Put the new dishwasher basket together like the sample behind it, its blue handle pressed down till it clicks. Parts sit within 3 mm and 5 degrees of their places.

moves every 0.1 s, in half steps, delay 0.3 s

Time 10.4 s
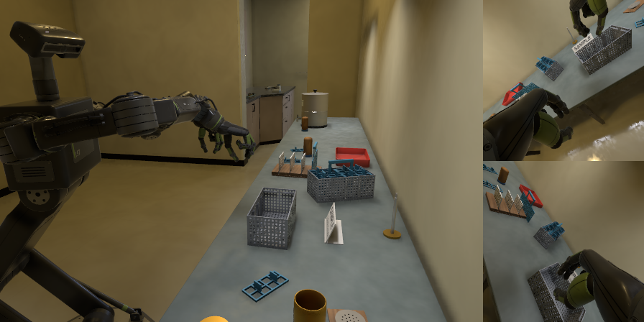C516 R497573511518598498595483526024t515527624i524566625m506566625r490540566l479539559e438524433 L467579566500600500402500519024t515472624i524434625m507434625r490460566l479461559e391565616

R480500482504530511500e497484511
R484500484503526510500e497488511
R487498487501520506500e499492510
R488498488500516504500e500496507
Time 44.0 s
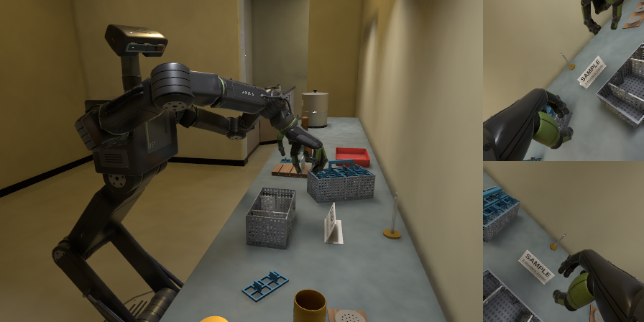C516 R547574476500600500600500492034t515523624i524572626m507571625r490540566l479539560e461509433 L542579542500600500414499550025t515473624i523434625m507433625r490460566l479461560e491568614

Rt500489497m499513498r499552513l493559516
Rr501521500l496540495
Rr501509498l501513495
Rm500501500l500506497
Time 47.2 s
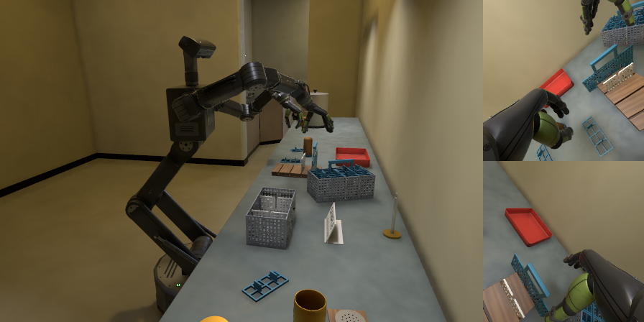C516 R586574620500600500599500512096t515488623i521604625m504606625r487607621l472602603e510509560 L569579684499600500405499532025t515473624i523434625m507433625r490460566l479461560e504568743

hold
hold
hold
hold
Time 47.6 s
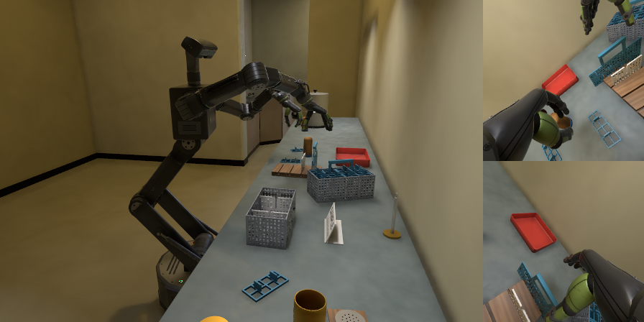C516 R587574627500600500599500513096t515488623i521604625m504606625r487607621l472603603e512509566 L569579691499600500405499531025t515473624i523434625m507433625r490460566l479461560e505568750

hold
hold
hold
hold
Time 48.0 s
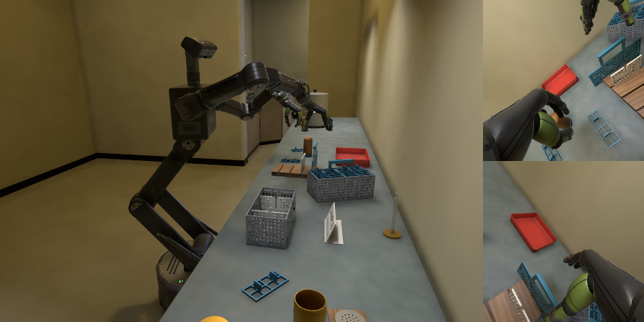C516 R587574627500600500599500513096t515488623i521604625m504606625r487607621l472603603e512509567 L569579691500600500405499531025t515473624i523434625m507433625r490460566l479461560e504568750

hold
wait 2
R496506498500512500500t500515502i500490501m500491500r500490500l500492504
R495514496500524500500t500518502i500488501m500488500r500487500l500490505
R492520495500532500500t500515501i500488500m500488500r500488500l500490505
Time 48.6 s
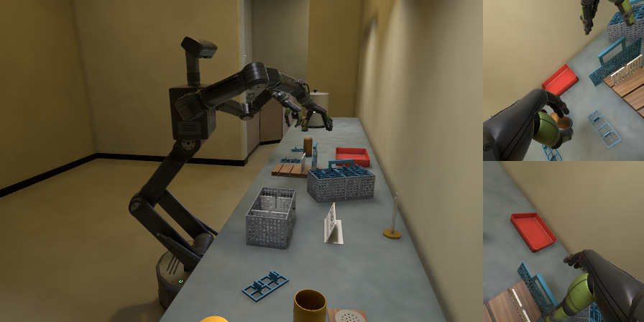C516 R587574627500600500599500513096t515488623i521604625m504606625r487607621l472603603e512509567 L569579691499600500405499531025t515473624i523434625m507433625r490460566l479461560e504568750

R494524494500536500500t500511500i500491500m500488500r500488500l500489502
R494526494500538500500t500512500i500490500m500488500r500488500l500489501
R494524494500538500500t500512500i500489500m500488500r500488500l500487500e515522521
R494516494500528500500t500511500i500490500m500488500r500488500l500488500e513526511
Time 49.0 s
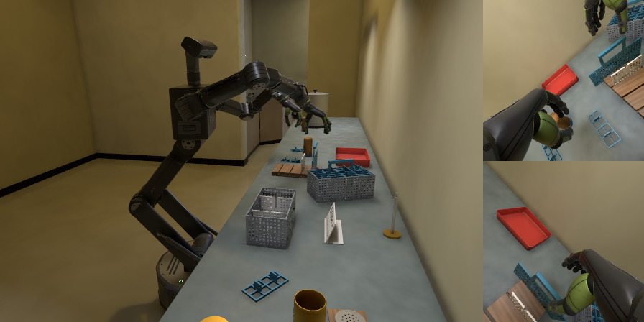C516 R586577627500600500600500494072t515505625i521591626m504593625r487593621l472592608e513508569 L569579691500600500405499531025t515473624i523434625m507433625r490460566l479461560e504568750

R495510496500518500500t500509500i500489500m500488500r500488500l500494500e509520507
Rt500500499i500498500m500499500r500495500l500499500
R497500499500502500500t501507498i500495499m500498499r500496500l500499500
Rt500501500m500499500
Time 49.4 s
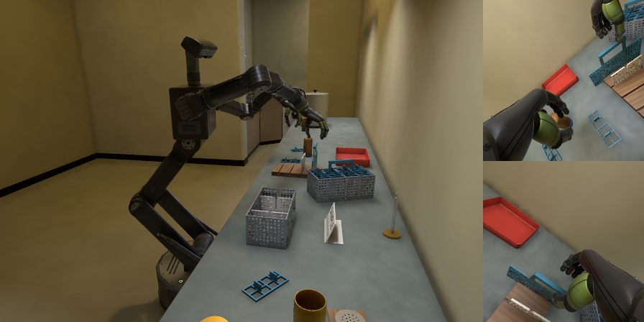C516 R586582626500600500596500472046t515518625i521579626m504580626r487579622l472576609e516512573 L569579691500600500405499531025t515473624i523434625m507433625r490460566l479461560e504568750

Rt500507499i500494499m500495499
Rt501510498i500493499m500495499
Rt500500501i500501500m499500500
R498506497t500499501i500499501m500497501r500495500l500495500
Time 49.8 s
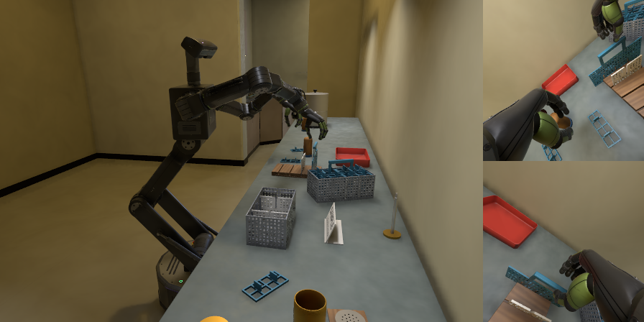C516 R586583626500600500595499468034t515524624i521571625m504574625r487571622l472574609e516513574 L569579691500600500405499531025t515473624i523434625m507433625r490460566l479461560e504568750

R499520498t499499501i500498501m500497501
R500532500t500503500m500495500r500495500l500495500
R500534500t500503500i500495500m500495500r500495500l501495500e511536498
R499530498t500503500i500495500m500495500r500495500l501495500e511540496
